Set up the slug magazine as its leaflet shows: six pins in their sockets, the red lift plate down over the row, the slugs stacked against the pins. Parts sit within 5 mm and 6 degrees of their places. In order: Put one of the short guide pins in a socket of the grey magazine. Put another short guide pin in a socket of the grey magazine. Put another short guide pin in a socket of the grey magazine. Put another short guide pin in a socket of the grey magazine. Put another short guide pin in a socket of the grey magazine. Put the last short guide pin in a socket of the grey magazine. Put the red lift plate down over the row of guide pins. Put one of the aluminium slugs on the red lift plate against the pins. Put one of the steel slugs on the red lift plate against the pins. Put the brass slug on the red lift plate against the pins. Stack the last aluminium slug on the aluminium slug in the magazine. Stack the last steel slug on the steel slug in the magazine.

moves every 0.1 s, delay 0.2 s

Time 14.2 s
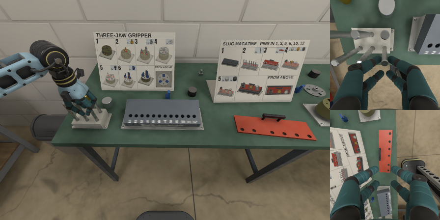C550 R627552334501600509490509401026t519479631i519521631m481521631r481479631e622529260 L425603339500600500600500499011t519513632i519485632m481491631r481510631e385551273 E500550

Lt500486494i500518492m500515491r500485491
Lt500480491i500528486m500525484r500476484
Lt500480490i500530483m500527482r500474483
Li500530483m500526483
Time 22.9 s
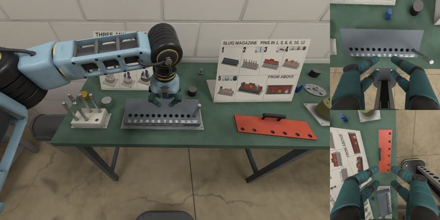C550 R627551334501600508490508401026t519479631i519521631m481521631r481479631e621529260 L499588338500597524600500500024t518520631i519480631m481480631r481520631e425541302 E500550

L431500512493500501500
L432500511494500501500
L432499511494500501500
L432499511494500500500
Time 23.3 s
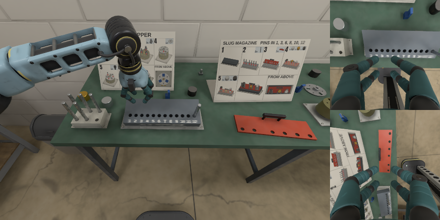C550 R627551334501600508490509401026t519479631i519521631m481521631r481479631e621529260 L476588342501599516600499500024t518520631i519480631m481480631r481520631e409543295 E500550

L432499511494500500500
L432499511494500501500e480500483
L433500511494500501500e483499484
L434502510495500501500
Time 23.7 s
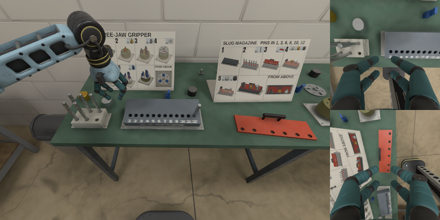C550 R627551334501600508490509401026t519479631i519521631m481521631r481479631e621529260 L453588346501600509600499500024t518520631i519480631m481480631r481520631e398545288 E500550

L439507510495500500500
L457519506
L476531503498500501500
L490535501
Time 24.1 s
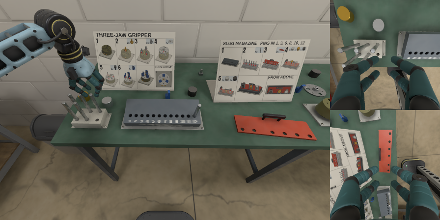C550 R627552334501600509490509401026t519479631i519521631m481521631r481479631e622529260 L431589350501600502600499499024t518520631i519480631m481480631r481520631e392545283 E500550

L497531500
L500523499
L500515498
hold
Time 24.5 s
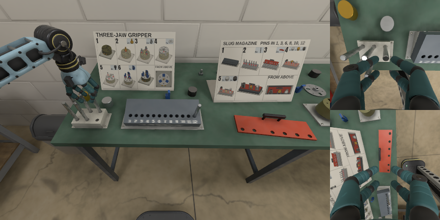C550 R627552334501600508490509401026t519479631i519521631m481521631r481479631e622529260 L424599351500600500600500499024t518520631i519480631m481480631r481520631e391549282 E500550

hold
hold
hold
L500500500t500494500i500505500m500506500r500495500
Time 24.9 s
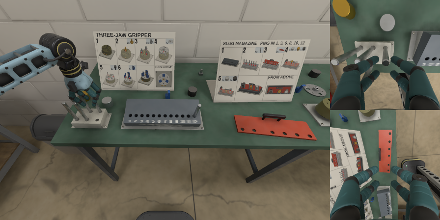C550 R627552334501600509490509401026t519479631i519521631m481521631r481479631e622529260 L424603351500600500600500499024t518520631i519480631m481480631r481520631e391550282 E500550

L501500501
Lt500494500r500495500
Lt500494500i500505500m500506500r500495500
Lt500494500i500505500m500506500r500495500
Lt500499500i500499500m500506500r500495500
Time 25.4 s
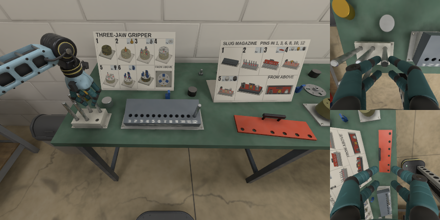C550 R627552334501600508490509401026t519479631i519521631m481521631r481479631e622529260 L425603352500600500600500499013t518514632i519484631m481485631r481515631e392550282 E500550

Lt500500499m500506500r500495500
Li500500499m500506500r500495500
Lr500495500
Lt500499500m500501500r500497500
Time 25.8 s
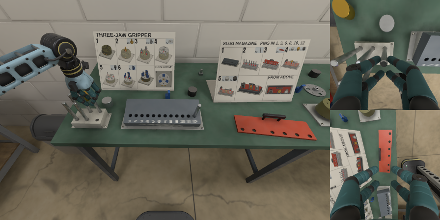C550 R627552334501600509490509401026t519479631i519521631m481521631r481479631e622529260 L425603352500600500600500499013t518512632i519483631m481492631r481510631e392550282 E500550

Lt500492497i500512496m500511494r500489495
Lt500484493i500523490m500522487r500479488
Lt500480489i500530484m500529480r500473481
Li500528484m500527481r500474482
Li500529484m500528481r500474482
Lt500482491r500474483
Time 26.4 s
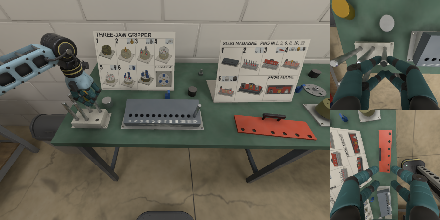C550 R627552334501600508490509401026t519479631i519521631m481521631r481479631e622529260 L425604351500600500600500499008t518510630i519486631m481496631r481506630e392550282 E500550

Lt500484492i500525487m500524485r500477486
Lt500490496i500517493m500516491r500485492
Lt500492497i500513494m500513493r500488494
Lr500488494
L499494499i500514495
L499484499
L499472499
L500463499
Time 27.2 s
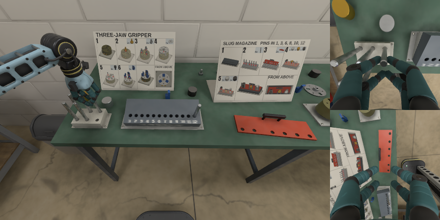C550 R627552334501600508490509401026t519479631i519521631m481521631r481479631e622529260 L425603351500600500600500499009t518510631i519485631m481496630r481507630e392550282 E500550

L507459497501500500500t500490496i500516493m500515492r500486493
L521460494502500500500t500488495i500519492m500517491r500483491
L537467490503500500500t500486494i500521490m500520489r500481490
L551476487505500500500t500485492i500524487m500523486r500478487e511490510
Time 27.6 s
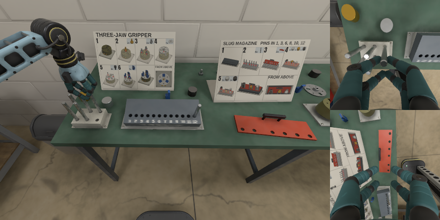C550 R627552334501600508490509401026t519479631i519521631m481521631r481479631e622529259 L425592351500600501600500499008t518510631i519485631m481496630r481506630e392547282 E500550

L559483486506500500500t500483491i500527485m500525484r500475485e514490512
L563488484506500500500t500482490i500529483m500527481r500473482e517491514
L564490484506500499500m500527482e520492516
L564490484506500499500r500473483e524492518
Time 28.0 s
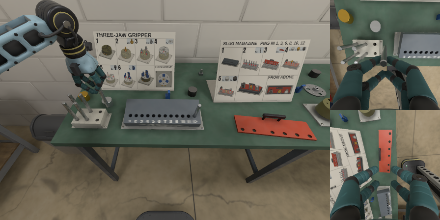C550 R627552334501600508490509401026t519479631i519521631m481521631r481479631e622529260 L441583348500600506600500499007t518509630i519486631m481496630r481506630e395543285 E500550

L564492484506501499500t500482491e527492519
L564494484506501499500
L564496484506500499500
L564499484507500499500
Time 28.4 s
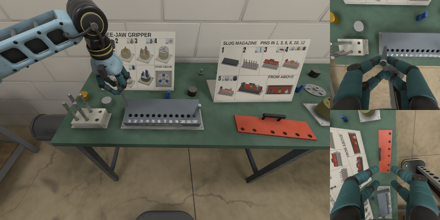C550 R627551334501600508490509401026t519479631i519521631m481521631r481479631e621529260 L463580344500599513600501499007t518509630i519486631m481496630r481506630e403540291 E500550

L563502484507500499500
L563504483507501499500
L563505484506501499500
L563505484507500499500
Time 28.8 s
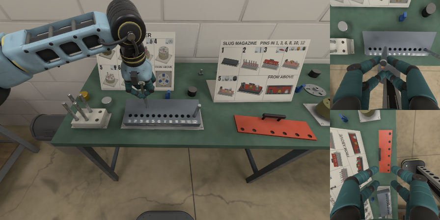C550 R627552334501600508490509401026t519479631i519521631m481521631r481479631e621529260 L485580339500598520600501499007t518509630i519486631m481496630r481506630e415538298 E500550

L561507485506500499500
L558509486507500499500
L547514490
L530518496504501499500
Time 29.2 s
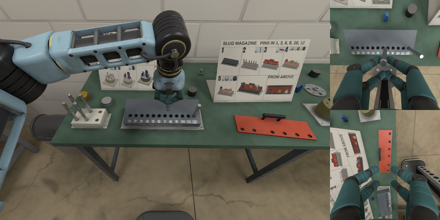C550 R627552334501600508490509401026t519479631i519521631m481521631r481479631e621529260 L507582334500596527600501499007t518509630i519486631m481496630r481506630e432537302 E500550

L514518500
L504514502
L500508501501500499500
L499503500
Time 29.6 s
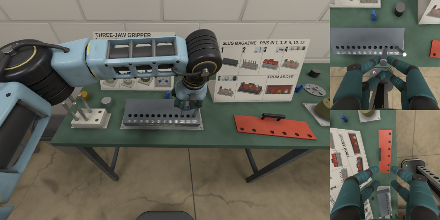C550 R627552334501600509490509401026t519479631i519521631m481521631r481479631e621529260 L519588332500595532600501498007t518509630i519486631m481496630r481506630e443538303 E500550

hold
hold
hold
hold
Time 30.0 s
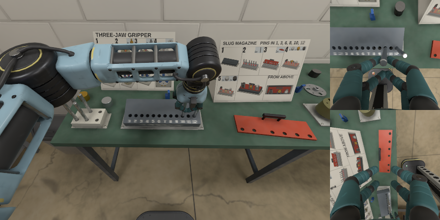C550 R627552334501600508490509401026t519479631i519521631m481521631r481479631e621529260 L520590333501595532600500498007t518509630i519486631m481496630r481506630e444539304 E500550

L498499499
hold
L498499499
hold
L498499499
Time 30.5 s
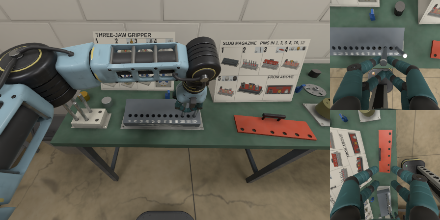C550 R627552334501600508490509401026t519479631i519521631m481521631r481479631e621529260 L520590333501595532600500498007t518509630i519486631m481496630r481506630e444539304 E500550

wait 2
L499500498
L500502498501499501500
L501504498502499502500
L502505498502499503500
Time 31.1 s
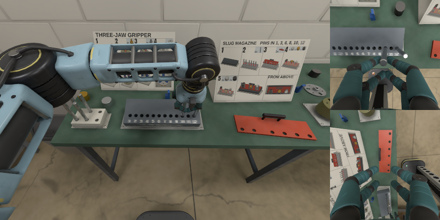C550 R627552334501600508490509401026t519479631i519521631m481521631r481479631e621529260 L520590333501595532600500499007t518509630i519486631m481496630r481506630e443539304 E500550

L502505499502500502500
L501505500
L499505500
L498506500
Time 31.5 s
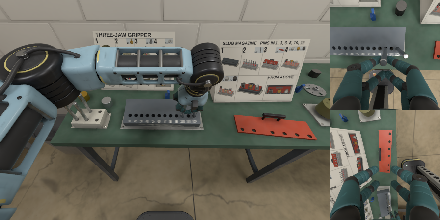C550 R627552334501600508490509401026t519479631i519521631m481521631r481479631e621529260 L521592333498594534600503499007t518509630i519486631m481496630r481506630e446540304 E500550

L498506500
L499506501
L499506501
L499506500
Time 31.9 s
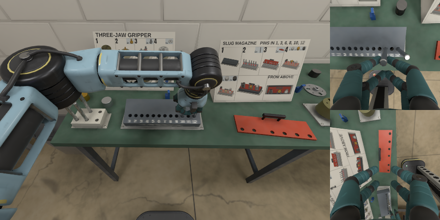C550 R627552334501600508490509401026t519479631i519521631m481521631r481479631e621529260 L521595333498594534600503499007t518509630i519486631m481496630r481506630e446541304 E500550

L499505500t501483492i499530483
L499505500
L499505501
L499506501
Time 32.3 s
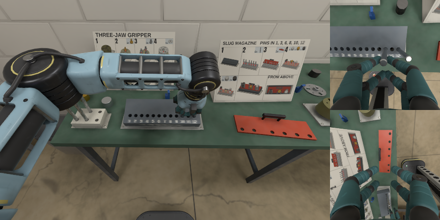C550 R627552334501600508490509401026t519479631i519521631m481521631r481479631e621529260 L521597334498594534600503499007t519510630i519486631m481496630r481506630e446542304 E500550

L499506501
L499506500
L499506500
L499506500
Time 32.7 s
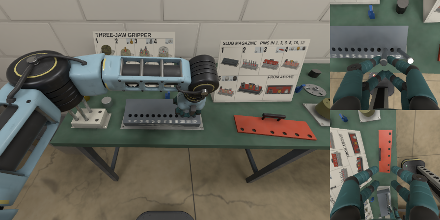C550 R627552334501600508490509401026t519479631i519521631m481521631r481479631e621529260 L521599335498594534600503499007t519510631i519486631m481496630r481506630e446543304 E500550

L499505501
L499505501
L499504500
hold
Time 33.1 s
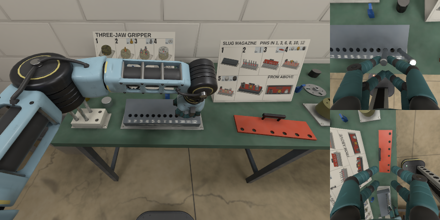C550 R627552334501600508490509401026t519479631i519521631m481521631r481479631e621529260 L521602335498594534600503499007t519510631i519486631m481496630r481506630e446544304 E500550

hold
hold
hold
L499500500t500491496i500516493m500515492r500486493
Lt499500500i500499500m500501500r500501500
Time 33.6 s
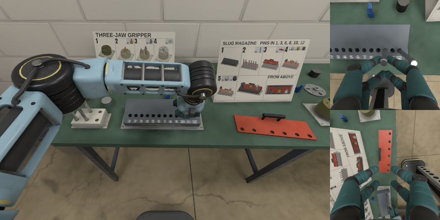C550 R627552334501600509490509401026t519479631i519521631m481521631r481479631e621529260 L521603336498594534600503499007t519510631i519486631m481496630r481506630e447544304 E500550

Lt500502500i500498500m500498500r500502500
Lt500504500i500496500m500496500r500504500
Lt500509500i500492500m500486500r500510500
Lt500510500i500491500r500510500
Lt500506500i500496500r500508500
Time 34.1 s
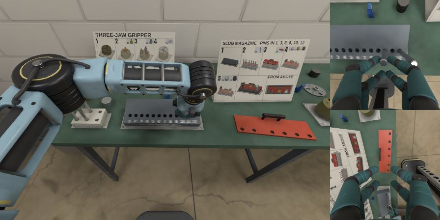C550 R627552334501600508490509401026t519479631i519521631m481521631r481479631e621529260 L521603336498594534600503499014t519513631i519483631m481493631r481510631e447545304 E500550

Lt500501500i500502500m500495500
L498492496r500502500
L498480493
L492469491m500499500r500501500
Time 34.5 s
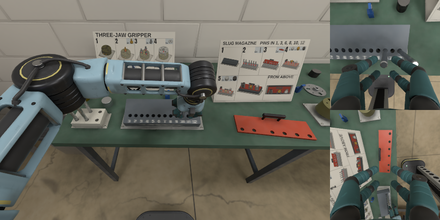C550 R627552334501600508490509401026t519479631i519521631m481521631r481479631e621529260 L521603336498594534600503499026t519520631i519478631m481481631r481519631e447545304 E500550

L480462490498500500500
L463467493497500500500
L448478497495500500500
L438490502494499500500
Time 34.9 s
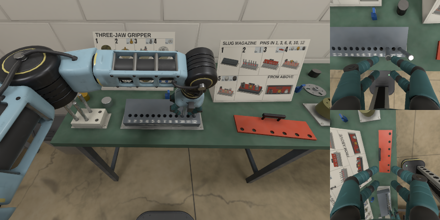C550 R627552334501600508490509401026t519479631i519521631m481521631r481479631e621529260 L517593333498594534600502499023t519520631i519480631m481480631r481520631e443541304 E500550

L433496504493499500500
L432499504493499500500
L432499504493500500500
L432499504493500500500
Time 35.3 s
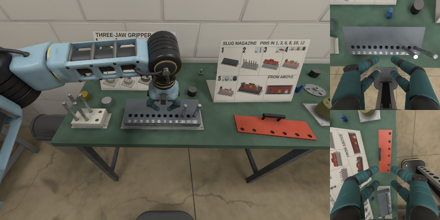C550 R627552334501600508490508401026t519479631i519521631m481521631r481479631e621529260 L497589334499596528600501499023t519520631i519480631m481480631r481520631e426539302 E500550

L432499504493500500500e451504474
L432499504493500501500e455503472
L432499504494500501500e460503471
L432499504494500500500
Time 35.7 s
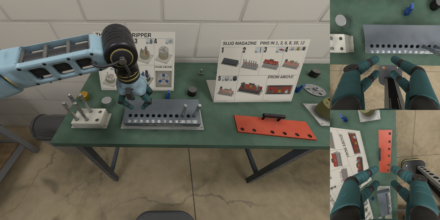C550 R627552334501600508490509401026t519479631i519521631m481521631r481479631e621529260 L475588335500598520600501499023t519520631i519480631m481480631r481520631e407541294 E500550

L432499504494500500500
L432498504493499500500
L432499503493499501500
L432499504494500500500
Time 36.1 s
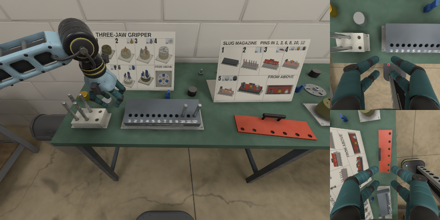C550 R627551334501600508490509401026t519479631i519521631m481521631r481479631e621529260 L452588337500599513600500499023t519520631i519480631m481480631r481520631e394543283 E500550

L433499504494500500500
L434501504494500500500
L436505503494500501500
L448514503495500501500
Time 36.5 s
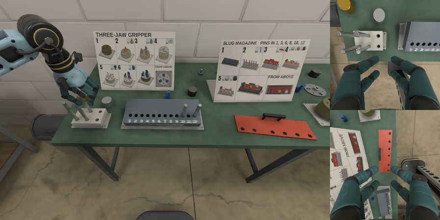C550 R627551334501600508490509401026t519479631i519521631m481521631r481479631e622529260 L429588338501600506600499499023t519520631i519480631m481480631r481520631e386545274 E500550

L468526501
L485534500
L496533499e499504498
L499526499e499504499
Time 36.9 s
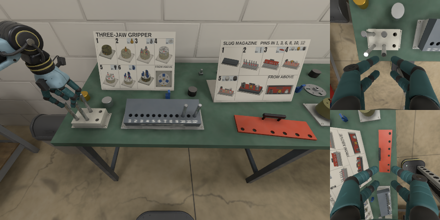C550 R627551334501600509490509401026t519479631i519521631m481521631r481479631e622529260 L414593339501600500600499499023t519520631i519480631m481480631r481520631e383547270 E500550

L500517499e500502500
L500510499
hold
hold
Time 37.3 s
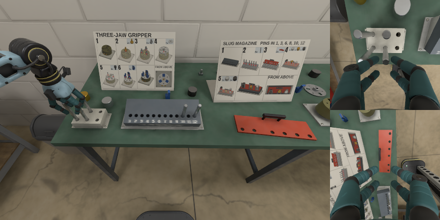C550 R627552334501600509490509401026t519479631i519521631m481521631r481479631e622529260 L413602339500600500600500499023t519520631i519480631m481480631r481520631e382549269 E500550

hold
L499500499
hold
Lt500496500i500505500m500505500r500496500
L500500499
L501500500t500496500i500505500m500505500r500496500
Lt500496500i500505500m500505500r500496500
